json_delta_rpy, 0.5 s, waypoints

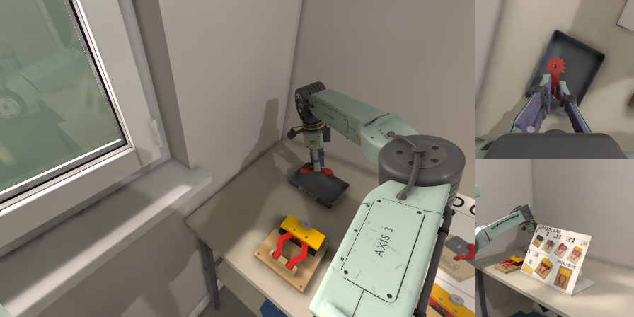R 860 61 77, 4 -29 -96, -99 -11 0, 12. Base. Camera 231 40 570, 68 36 -64, 47 -89 0

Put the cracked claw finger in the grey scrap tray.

{"arm": {"position": {"x": 0.1, "y": 3.2, "z": -44.3}, "rotation": {"roll": -0.5, "pitch": -0.2, "yaw": 1.3}, "grip": 0.00}, "base": {"forward": -0.2, "left": 0.0, "turn_left": 0.0}}
